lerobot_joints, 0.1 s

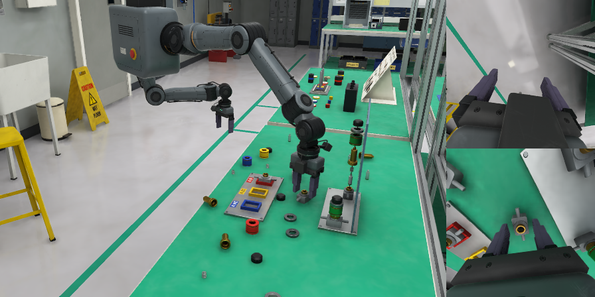R joints -12 103 -76 59 -1 44 -97, 73 -856 835, 0 0 -100, 16 -99 0, 49. L joints 12 -6 -24 82 -6 -95 31, 461 41 704, 0 0 -100, 0 -100 0, 94. Torso joints 393. Base. Camera -854 -1607 1468, 57 72 -39, 78 -62 0
{"right_j1.pos": -12.3, "right_j2.pos": 103.3, "right_j3.pos": -76.5, "right_j4.pos": 58.9, "right_j5.pos": -1.4, "right_j6.pos": 44.1, "right_j7.pos": -96.9, "right_grip.pos": 52, "left_j1.pos": 11.6, "left_j2.pos": -5.9, "left_j3.pos": -23.9, "left_j4.pos": 82.1, "left_j5.pos": -6.4, "left_j6.pos": -95.1, "left_j7.pos": 30.9, "left_grip.pos": 100, "t1.pos": 392.9, "forward.pos": 0.0, "left.pos": 0.0, "turn_left.pos": 0.0}

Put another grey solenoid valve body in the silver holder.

{"right_j1.pos": -13.1, "right_j2.pos": 101.9, "right_j3.pos": -75.3, "right_j4.pos": 57.6, "right_j5.pos": -2.0, "right_j6.pos": 43.9, "right_j7.pos": -97.4, "right_grip.pos": 52, "left_j1.pos": 11.6, "left_j2.pos": -5.9, "left_j3.pos": -23.9, "left_j4.pos": 82.0, "left_j5.pos": -6.4, "left_j6.pos": -95.1, "left_j7.pos": 30.9, "left_grip.pos": 100, "t1.pos": 392.9, "forward.pos": -0.1, "left.pos": 0.1, "turn_left.pos": 0.0}
